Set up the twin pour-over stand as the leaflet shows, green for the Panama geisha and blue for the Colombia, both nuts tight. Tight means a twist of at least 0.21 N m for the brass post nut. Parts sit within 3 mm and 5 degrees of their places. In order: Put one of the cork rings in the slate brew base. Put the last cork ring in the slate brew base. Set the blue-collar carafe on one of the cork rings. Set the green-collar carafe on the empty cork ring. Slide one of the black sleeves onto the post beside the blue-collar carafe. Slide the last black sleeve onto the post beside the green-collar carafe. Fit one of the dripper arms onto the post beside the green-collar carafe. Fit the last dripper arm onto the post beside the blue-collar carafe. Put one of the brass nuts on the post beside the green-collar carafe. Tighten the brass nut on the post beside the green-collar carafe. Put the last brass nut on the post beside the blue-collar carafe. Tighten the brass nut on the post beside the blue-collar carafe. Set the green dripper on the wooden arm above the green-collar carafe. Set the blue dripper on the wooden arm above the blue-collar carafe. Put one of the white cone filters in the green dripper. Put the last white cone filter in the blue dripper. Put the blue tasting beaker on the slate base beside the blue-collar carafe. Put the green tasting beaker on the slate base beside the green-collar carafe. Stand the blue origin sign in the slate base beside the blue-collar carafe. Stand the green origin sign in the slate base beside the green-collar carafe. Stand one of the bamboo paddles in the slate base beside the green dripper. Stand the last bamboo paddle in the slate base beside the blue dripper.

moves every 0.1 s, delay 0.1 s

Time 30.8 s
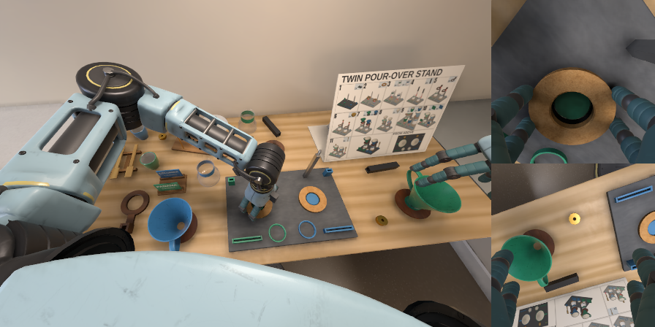C558 R607577291500600500402500519112t519434631i519566631m481566631r481434631e627546221 L509627296499600499563501578074t518544631i519454632m481453632r481546632e440549317 E512557

L499505499i501516499m501518499r501484499
L499504499i501516500m501518500r501484500
Li501516500m501518500r501484500
Li501516500m501518500r501484500
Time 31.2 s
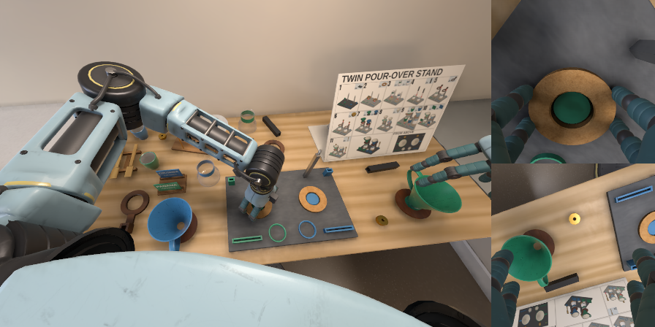C558 R607577291500600500402500519112t519434631i519566631m481566631r481434631e627546221 L509629296499600500563501578074t518544631i519454631m481453631r481546631e440549317 E512557

Li501517500m501519500r501484500
Li501517500m501519500r501484500
Li501516500m501519500r501484500
Li501516500m501518500r501484500
Lt500493500i501510500m501511500r501490500
Lt500499500i500502500m500502500r500498500
Lt500502500i500498500m500498500r500502500
Lt500504500i500496500m500496500r500504500
Lt500509500i500492500m500492500r500508500
Lt500512500i500489500m500489500r500511500
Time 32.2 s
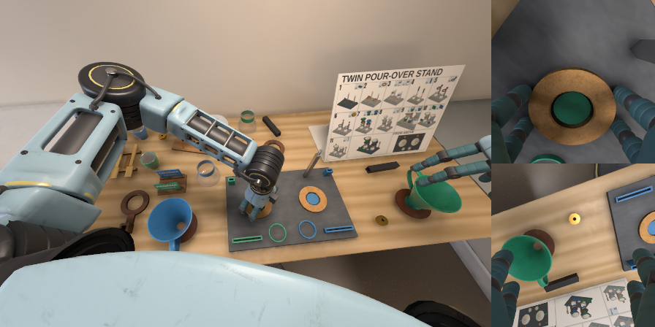C558 R607577291500600500402500519112t519434631i519566631m481566631r481434631e627546221 L509629296500600500563500578082t518549631i519450631m481449631r481548631e440549317 E512557

Lt500508500i500493500m500494500r500512500
Li500497500m500498500r500510499
Lr500507499
L499499500t500499500i500501500r500501500
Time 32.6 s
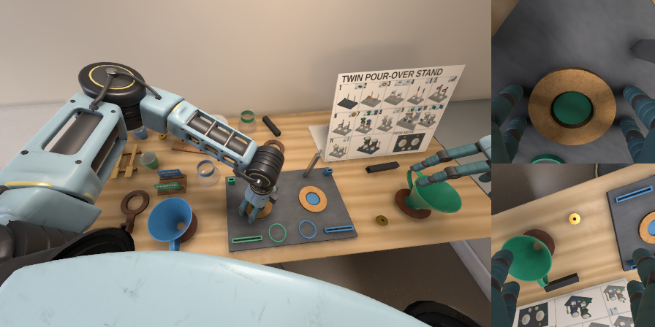C558 R607577291500600500402500519112t519434631i519566631m481566631r481434631e627546221 L509629296499600500563501578097t518556631i519444632m481443631r481559631e440549317 E512557

L499496500t500495501i500507501m500507501r500491502
L499487500t500491501i500513502m500513502r500483503
L499479499t500501500i500499500m500500499r500497500
L499474499m500496499
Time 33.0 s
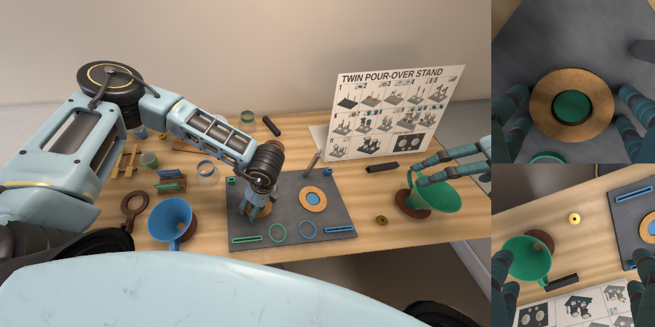C558 R607577291500600500402500519112t519434631i519566631m481566631r481434631e627546221 L509627296499600500563501578084t518551632i519451633m481450633r481551633e440548317 E512557

L499476499r500506498
Li500496499
L499492499
hold
